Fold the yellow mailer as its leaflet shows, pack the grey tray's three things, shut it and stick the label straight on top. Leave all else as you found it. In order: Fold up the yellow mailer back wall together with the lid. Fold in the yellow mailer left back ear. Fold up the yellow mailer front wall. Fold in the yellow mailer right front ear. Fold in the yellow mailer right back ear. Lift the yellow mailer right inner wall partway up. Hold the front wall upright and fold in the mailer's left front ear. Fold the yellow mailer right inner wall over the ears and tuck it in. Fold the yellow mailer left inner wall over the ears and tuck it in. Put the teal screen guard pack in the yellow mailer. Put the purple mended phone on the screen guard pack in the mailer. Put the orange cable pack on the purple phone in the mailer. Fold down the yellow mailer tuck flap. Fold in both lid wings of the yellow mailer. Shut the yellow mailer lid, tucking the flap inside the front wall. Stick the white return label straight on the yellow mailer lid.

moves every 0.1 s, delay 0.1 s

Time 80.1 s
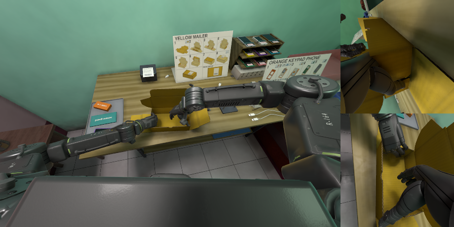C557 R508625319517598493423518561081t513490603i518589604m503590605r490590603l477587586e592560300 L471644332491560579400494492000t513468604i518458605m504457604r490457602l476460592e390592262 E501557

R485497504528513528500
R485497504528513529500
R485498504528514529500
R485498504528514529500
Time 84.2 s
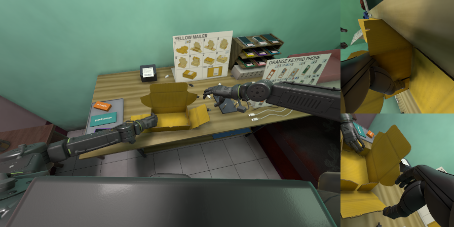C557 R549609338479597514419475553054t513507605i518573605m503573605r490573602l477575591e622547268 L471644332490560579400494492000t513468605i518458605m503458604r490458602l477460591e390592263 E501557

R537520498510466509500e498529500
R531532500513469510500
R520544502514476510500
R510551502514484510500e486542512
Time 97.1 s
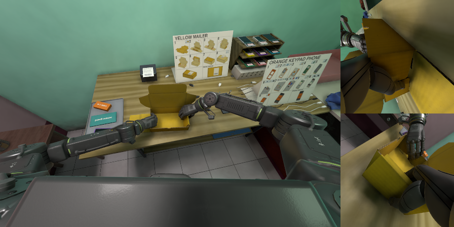C557 R521646335489599507401490489017t513527603i517557605m504557605r489555602l476554592e598580288 L471644332490560579400494492000t512468604i518458605m504458605r489460602l477460591e390592262 E501557

hold
hold
R501499499500500504500t502522491i500482494m500492496r501493497
R502499499500499508500
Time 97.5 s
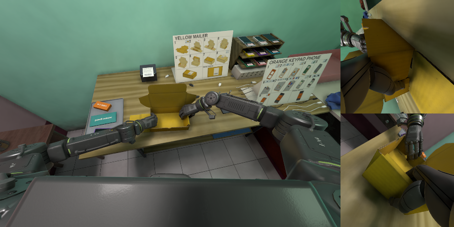C557 R521646335487599507401488489017t513528603i517557605m504557605r489555602l476554592e598580288 L471644332490560579400494492000t512468604i518459605m503458605r489460602l477460591e390592262 E501557

R504499499499499511500
R504499500499499513500
R504499500499499513500
R503499500500499513500t502520492l501498499
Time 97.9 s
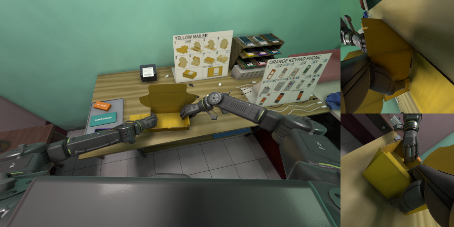C557 R522646335475597505404476487016t513529602i519557606m504557605r490556602l476555592e599584285 L471644332490560579400494492000t512469604i518459605m503458605r489460602l477460591e390592262 E501557

R503499500500500509500
hold
hold
R500498499
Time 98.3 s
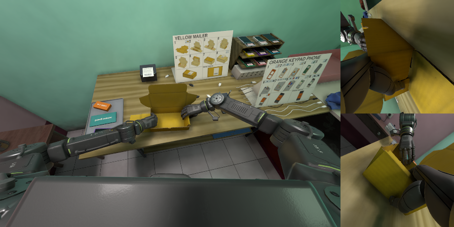C557 R522646336468595504406469487016t513529602i519558606m504557605r490556602l477556592e599586284 L471644332490560579401494492000t512469604i518459605m503458605r489460602l477460591e390592262 E501557

hold
Rt501518493i498481493m500491496 Lt502472487l499500500
Rt500509497i499490497m500495498r500496499l500498500
Rt500501500i501500500m500501500r500501500l500501500
R499498499500501499500t500499500i501501500 Ll501500500
R498499497499502493500l500501500
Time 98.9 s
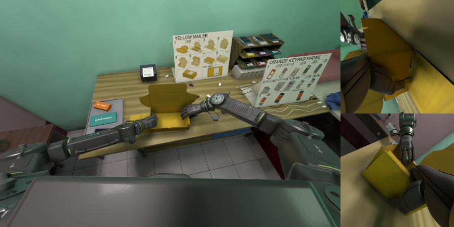C557 R522645336468595505406469487019t513528602i519560606m504559606r489558603l477557592e599586283 L471644332490560579401494492000t512469605i518459605m503458605r489460602l476460591e390592262 E501557

R496500495499503486500
R495501494498503482500
R494501494498503481500e495479518
R495501495497502481500t500503499
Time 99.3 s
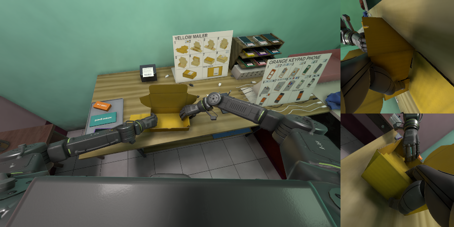C557 R521646334483598504402484490022t513525603i519560606m504559605r490558602l477558592e599583286 L470644332490560579401494492000t512469605i518459605m503458605r489459602l477460591e390592262 E501557

R496501497498501484500t500499501i498496499r500496500l500497500
R498501498t501504500i498493499m500498500r500495500
Rt502510498i499491498m500497499
Rt502514497i500493499m500497499r500498499
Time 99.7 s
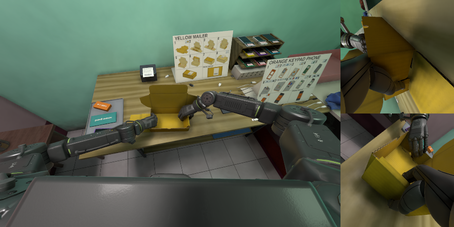C557 R521646334499600502400500492021t512523603i517557605m504558605r489555602l477556592e596577291 L471644332490560579400494492000t512469605i518459605m503458605r489459602l477460591e390592262 E501557

Rt502510498i500496499l500498500
Rt501506499i500497499r500499500 Lt502471486m500501500r502505498l499501500
Rt501503499i500498499r500501500
Rt502512497i500494499m500498500r500499500
Rt503523491i499489497m500495499r500497499 Lm500502499r500504498
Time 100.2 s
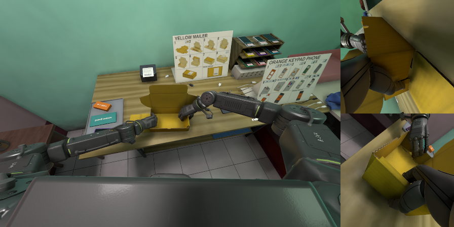C557 R521646334500600502400500492020t512524604i518557605m504556604r489555602l477553592e596577292 L470644332490560579400494492000t512469605i518459605m503458605r490459602l476460592e390592262 E501557

Rt504528488i499486496m500494498
Rm500494498
Rt504526488i500485495m500493498r501497499l500498500
Lt503471486i498522487r501505498l500501500
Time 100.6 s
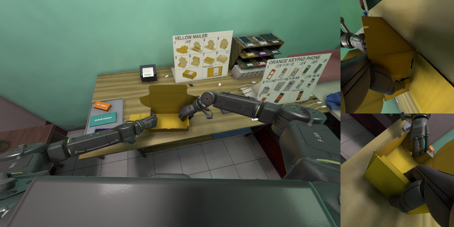C557 R521646333500600502400500492014t513528603i517555605m504555604r489554602l477553592e596577292 L470644332490560579400494492000t512469605i518459605m503458605r489460602l477460592e389592262 E501557

hold
R500500500500500502500r500497499
R501500500
R501500500499500503500
R502500499500500503500
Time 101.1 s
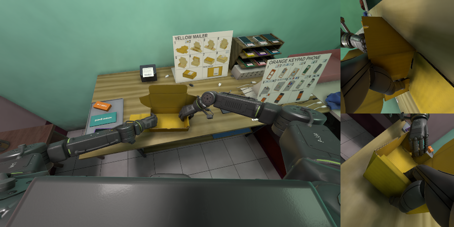C557 R521647334498600502400498492013t513529603i518555605m504555605r490554602l477552592e596578291 L470644332490560579400494492000t512469605i517459605m503458605r489460602l477460592e390592262 E501557

R502500499500500503500
R502500499500500503500 Li498522488r502506497l500501499
hold
Rm500492497l500499499
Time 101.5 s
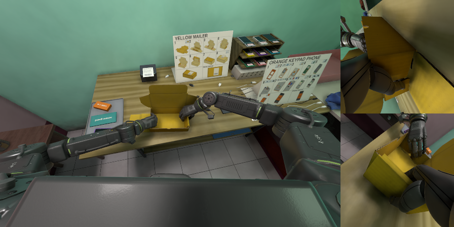C557 R522647333495600501400495491013t513530603i518555605m504555605r489554602l477552592e597578290 L471644332490560579400494492000t512469605i517459605m503458605r490460602l477461591e390592262 E501557

Li498521488r501504498
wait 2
Rt502517493i499489497m500494498r500498500
Rt501505498i500497499m500498499r500499500
Rt500499500i500501500m500501500r500501500l500501500
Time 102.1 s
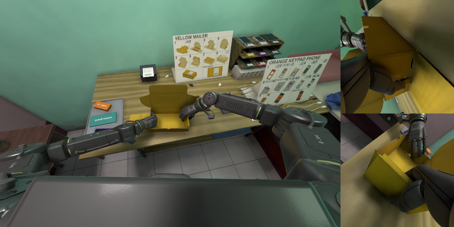C557 R522647333495600501401495491014t513529603i518556606m504555605r489555602l477552591e597579290 L471644332490560579400494492000t512469605i517460605m503458605r491460602l477461591e390592262 E501557

Rt500499500i500501500m500501500l500502500
Rt500498500i500501500m500501500r500502499l500502500
R501500500t500498500i500501500m500502500r500502500l500503500
Rr500502500l500502500
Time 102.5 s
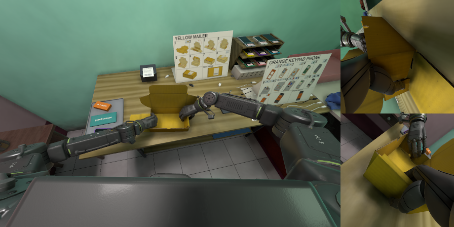C557 R522646334495600501401495491019t513527603i519559606m504558605r489557602l477554592e597579290 L471644332490560579400494492000t512469605i517460605m503458605r491459602l477461591e390592262 E501557

Ri500500499
R500500499m500500499
R498500498500501499500
R496500498
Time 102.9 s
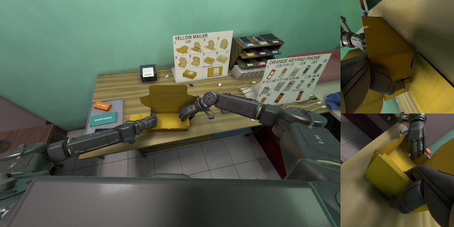C557 R522647334495600501401495492021t513526603i519560605m504560605r489558602l477556592e597579290 L470644332490560579400494492000t512469605i517460605m503458605r491460602l477461591e390592262 E501557

R494499497500502499500i500498500m500499500
R493499497500502499500t500497501i499500500m500501500r500498500l500502500
R494499497500502499500t501505499i499497499m500499500r500497500l500501500
Rt502514497i499495499m500497500
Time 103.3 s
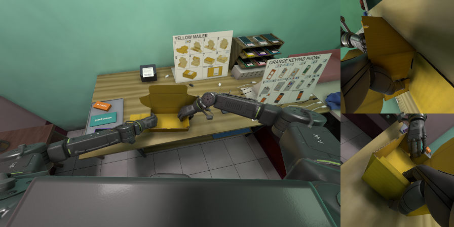C557 R520646333496600501400496494025t512522604i518559605m504559605r489558602l477557592e597578290 L470644332490560579400494492000t512469605i517459605m503458605r491460602l477461591e390592262 E501557

Rt503521494i500493499m500496499r500499500
hold
Rt502515495m500497499r500498500l500499500
Rt501507498i500498500m500499500
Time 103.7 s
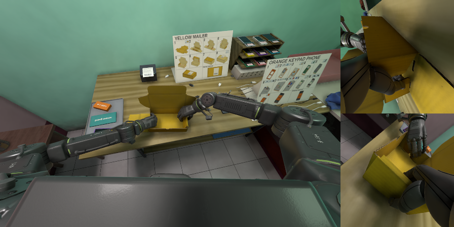C557 R519647333497600501400497494016t513528603i518556605m504557604r489556602l477557592e596578291 L470644332490560579400494492000t513469605i517459605m503458605r491460602l477461591e389592262 E501557

Rt501513496i499495499m500497500
Rt503523490i499489497m500495499l500499500
Rt503526488i499488496m500494498r501495499
Rt504527488i500488496m500493498l500498500
